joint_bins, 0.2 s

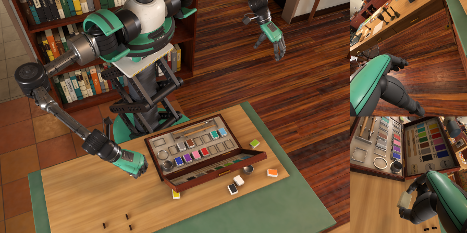R joints 108 97 -106 102 112 -56 -45, 439 -436 85, 0 -1 -100, 75 66 -1, 21, tips 15 21 124, 15 70 125, 6 44 63, -10 41 57, -21 40 52. L joints 88 94 -77 128 70 -62 39, 448 342 148, 1 0 -100, -100 -1 -1, 96, tips 15 12 123, 21 -106 124, 4 -106 125, -13 -107 122, -28 -104 102. Torso joints 242. Base. Camera 903 -722 1075, -42 44 -79, 72 69 0

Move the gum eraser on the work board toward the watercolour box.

117 127 121 139 125 147 127 17 128 128 128 128 128 128 128 129 128 128 129 127 128 129 127 128 128 128 128 128 128 128 255 128 128 128 128 128 128 128 128 128 128 128 128 128 128 128 128 128 128 128
